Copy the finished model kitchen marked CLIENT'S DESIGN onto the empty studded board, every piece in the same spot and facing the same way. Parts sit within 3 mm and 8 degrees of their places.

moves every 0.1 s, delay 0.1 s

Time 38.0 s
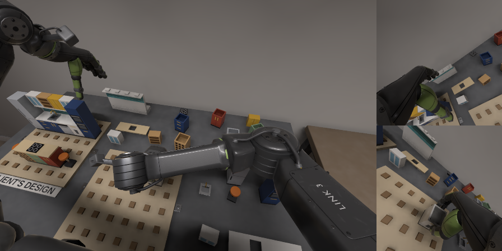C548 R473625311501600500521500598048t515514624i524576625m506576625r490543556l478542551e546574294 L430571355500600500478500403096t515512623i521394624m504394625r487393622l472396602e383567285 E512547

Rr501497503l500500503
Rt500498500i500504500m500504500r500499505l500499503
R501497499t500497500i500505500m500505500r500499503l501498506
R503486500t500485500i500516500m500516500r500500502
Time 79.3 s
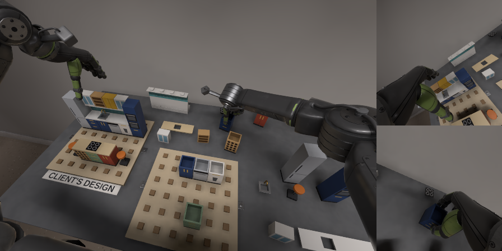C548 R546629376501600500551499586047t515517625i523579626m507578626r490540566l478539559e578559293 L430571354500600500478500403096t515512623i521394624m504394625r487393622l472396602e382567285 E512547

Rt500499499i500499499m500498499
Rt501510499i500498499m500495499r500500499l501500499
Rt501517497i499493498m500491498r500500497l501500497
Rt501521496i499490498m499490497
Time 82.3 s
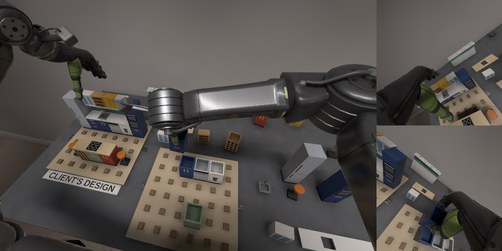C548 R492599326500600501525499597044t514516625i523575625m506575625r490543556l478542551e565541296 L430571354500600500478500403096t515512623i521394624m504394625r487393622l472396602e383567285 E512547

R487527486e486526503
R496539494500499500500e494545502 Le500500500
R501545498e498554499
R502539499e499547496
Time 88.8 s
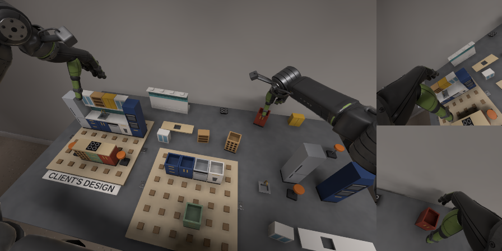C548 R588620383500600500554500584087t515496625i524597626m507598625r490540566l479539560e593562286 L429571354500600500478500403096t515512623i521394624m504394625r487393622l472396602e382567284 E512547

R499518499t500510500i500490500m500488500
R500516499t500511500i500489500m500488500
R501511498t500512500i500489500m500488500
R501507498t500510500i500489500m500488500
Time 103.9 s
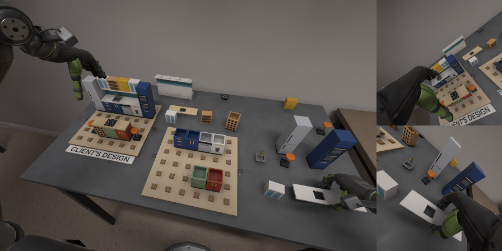C548 R611631291500600500520500598044t515517624i523576625m506576625r490541558l479541552e632554199 L429571355500600500478500403096t515512623i521394624m504394625r487393622l472396602e382567285 E512547

R470477515
R461487522r499502499
R456493525e505500551 Le500501500
R454495524e503498556
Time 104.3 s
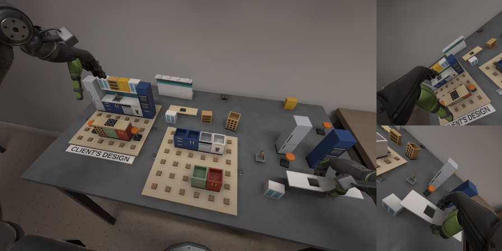C548 R599620298500600500519500598044t515517624i523576625m506576625r490542556l478542551e633555208 L429571355500600500478500403096t515512623i521394624m504394625r487393622l472396602e382567286 E512547

R454493524e497498560
R454494523e491500561
R454493523e486498561
R454494524500501501500
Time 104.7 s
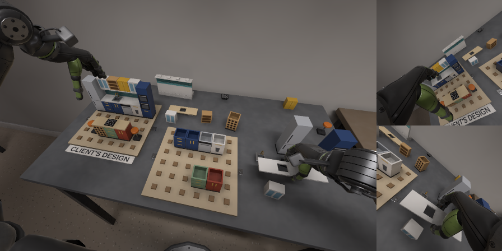C548 R579617309501600500519500598044t515517624i523576625m506576625r490543556l478542551e632554234 L429571355500600500478500403096t515512623i521394624m504394625r487393622l472396602e382567285 E512547

R454494524
R454494523
R455494523
R455494524
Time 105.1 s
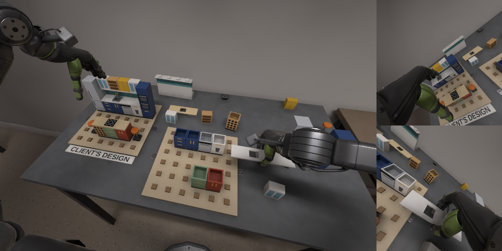C548 R559615320500600500520500598044t515517624i523576625m506576625r490543556l478542551e622554259 L429571355500600500478500403096t515512623i521394624m504394625r487393622l472396602e382567285 E512547

R455494523
R455493523500501500500
R456493523
R455493524
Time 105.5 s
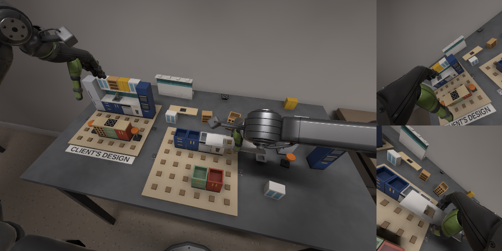C548 R539613331500600500521500598044t515517624i523576625m506576625r490543556l478542551e606554278 L429571355500600500478500403096t515512623i521394624m504394625r487393622l472396602e382567285 E512547

R456494523
R459497521
R464501519
R477509512
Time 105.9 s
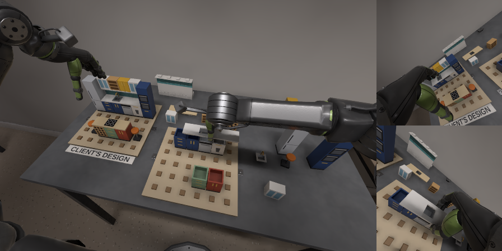C548 R519611341501600500521500598044t515517624i523576625m506576625r490543556l478542551e587554290 L429571354500600500478500402096t515512623i521394624m504394625r487393622l472396602e383567285 E512547

R491515505
R499511500
hold
hold
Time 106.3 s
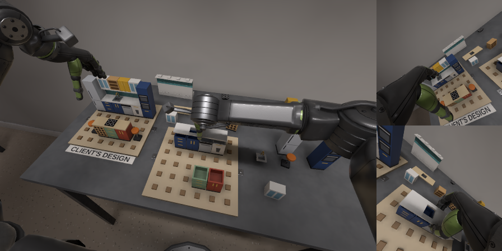C548 R513616345500600500521500598044t515517624i523576625m506576625r490543556l478542551e580557293 L430571354500600500478500403096t515512623i521394624m504394625r487393622l472396602e383567285 E512547

hold
hold
hold
R502499499
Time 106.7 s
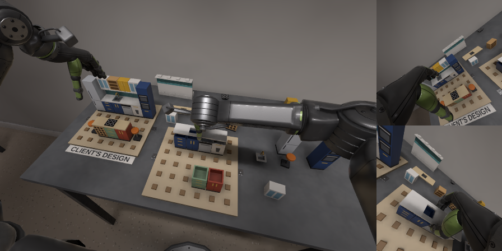C548 R512616345500600500521500598044t515517624i523576625m506576625r490543556l478542551e580557293 L430571354500600500478500403096t515512623i521394624m504394625r487393622l472396602e383567285 E512547

hold
hold
hold
R501499499
R501501500
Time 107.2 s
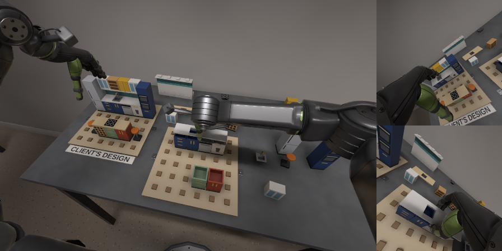C548 R513616345500600500521500598044t515517624i523576625m506576625r490543556l478542551e580557293 L430571354500600500478500403096t515512623i521394624m504394625r487393622l472396602e383567285 E512547

R501503500t500517497
R500504499
R500504499
R501503499
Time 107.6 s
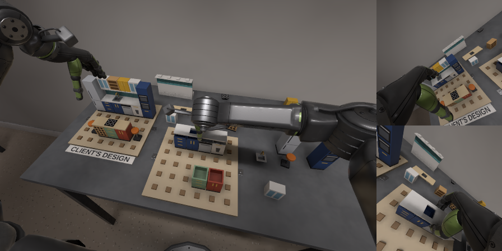C548 R513618345500600500521500598044t515517624i523576625m506576625r490543556l478542551e580557293 L430571354500600500478500403096t515512623i521394624m504394625r487393622l472396602e383567285 E512547

R501503499
R501504499
R501504498
R501503498
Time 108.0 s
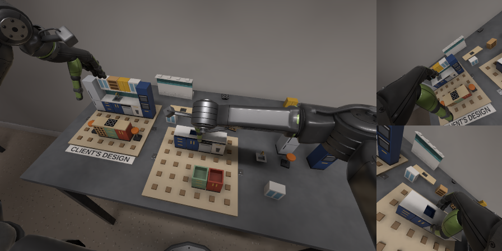C548 R513620346500600500521500598044t515517624i523576625m506576625r490543556l478542551e580559293 L430571354500600500478500403096t515512623i521394624m504394625r487393622l472396602e383567285 E512547

R501503499
R500504499
R500504499
R501502499
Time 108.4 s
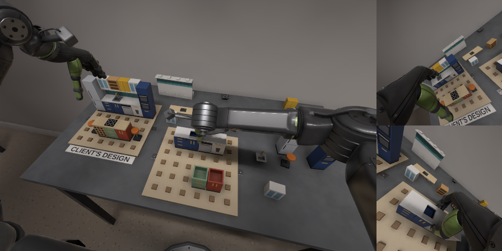C548 R513622346500600500521500598044t515517624i523576625m506576625r490543556l478542551e580560293 L430571354500600500478500403096t515512623i521394624m504394625r487393622l472396602e383567285 E512547

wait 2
R501500498t501511498i500494499m500494498
R501499498t500503500i500499500m500499500
Rt500498500i500502500m500502500
Rt500497500i500504500m500504500
Rt500493500i500506500m500506500r500499501l500500501
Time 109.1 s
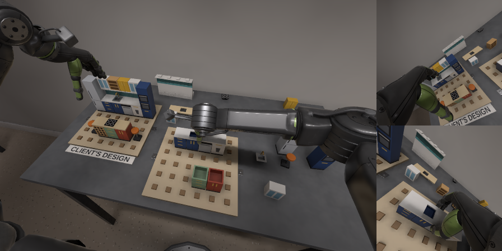C548 R513623346500600501521499598047t514516625i524577626m506577625r490543556l478542551e579560293 L430571354500600500478500403096t515512623i521394624m504394625r487393622l472396602e383567285 E512547

Ri500506500m500506500r500498504l500499504
Rt500496500i500503500m500503500r500499503l501497504
R501497499t501496500i500504500m500504500r500499506l500499504
R503489499r500499505l500500502
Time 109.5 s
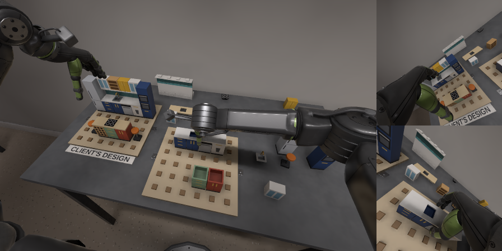C548 R513623345500600500521500598059t514510625i524584626m506584625r490541559l478540554e579560293 L430571354500600500478500403096t515512623i521394624m504394625r487393622l472396602e383567285 E512547

R508482498r500500504l500500502
R521483494r500500502l501500502
R535488491r500500502
R544492490l501500502
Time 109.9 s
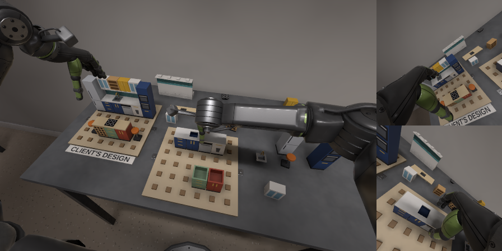C548 R517617344500600500521499598065t515507625i524586626m506586625r490541564l478540557e584557291 L430571354500600500478500403096t515512623i521394624m504394625r487393622l472396602e383567285 E512547

R547496489r500500502
R548498489
R548498489500501500500l500500501
R548499488
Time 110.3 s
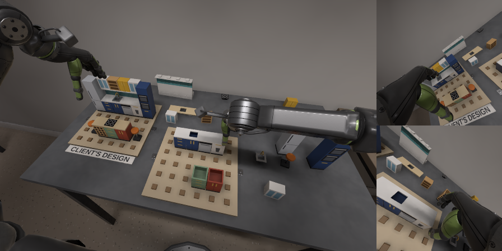C548 R537615340500600501521499598065t515507625i524586626m506586625r490541566l479540559e601554282 L430571354500600500478500403096t515512623i521394624m504394625r487393622l472396602e382567285 E512547

R548501488499501500500
R548505489
R547508489
R543515490
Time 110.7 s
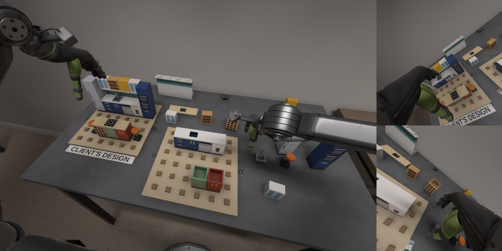C548 R558616336500600500523500597065t515507625i524586626m506586625r490541566l478540559e616554268 L429571355500600500478500403096t515512623i521394624m504394625r487393622l472396602e382567285 E512547

R536521492
R522523494500501499500
R509519497
R502511499
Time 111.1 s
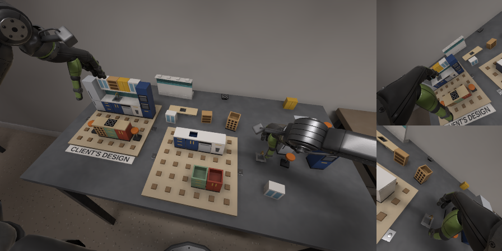C548 R572625332500600499523500597065t515507625i524586626m506586625r490541566l478540559e623558257 L429571355500600500478500403096t515512623i521394624m504394625r487393622l472396602e382567285 E512547

R500503499
hold
hold
R500510499t500505500i500496500m500495500
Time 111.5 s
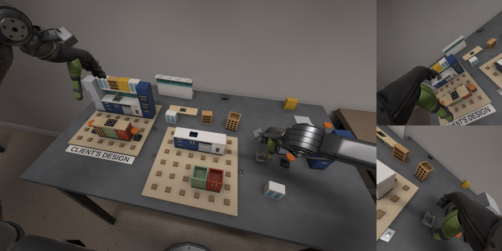C548 R573628332501600499523500597065t515507625i524586626m506586625r490541566l478540559e623559257 L429571355500600500478500403096t515512623i521394624m504394625r487393622l472396602e382567285 E512547

R500521498501499501500
R501523498i500496500m500495500
R501520499500500500500t500501500i500499500m500499500e497508503
R500515499t500507500i500497500m500497500r500500498l501500499e496505505
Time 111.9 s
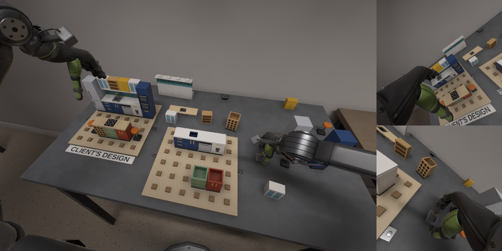C548 R573635332500600500522500597056t515511625i524583626m506582625r490541566l478540559e623563257 L429571355500600500478500403096t515512623i521394624m504394625r487393622l472396602e382567285 E512547

R500509499t500502500i500499500m500498500r500500499l501500500e498502503
R501504499t500509499i500495499m500495499r500500498l500500499e499502501
Rt500498500i500499500m500501500r500500501l500500501
hold
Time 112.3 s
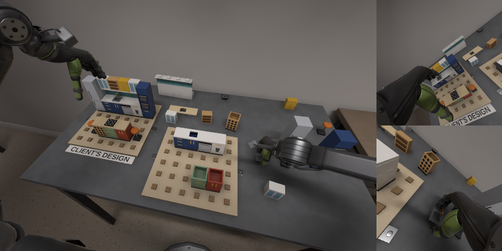C548 R573640332500600500523500597049t516516624i523580625m506579625r490541565l479539559e622564259 L429571355500600500478500403096t515512623i521394624m504394625r487393622l472396602e382567285 E512547

hold
Rt500512500i500488500m500488500
Rt500512500m500488500
Rt500511500i500492500m500489500
